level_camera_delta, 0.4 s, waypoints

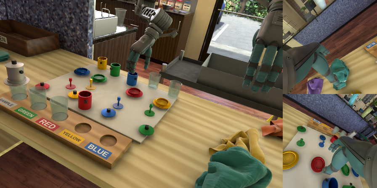R 42 333 818, 0 100 0, -71 0 -71, 69, tips 15 4 124, 24 89 126, 7 88 126, -10 40 66. L 267 147 414, 0 100 0, 45 0 89, 96, tips 15 12 123, 21 -106 124, 4 -106 125, -13 -107 122. Camera 471, 8 49 87, 99 -15 0

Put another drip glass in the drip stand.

R583530584500508500501t500500500m500500500r500500499 L500500500
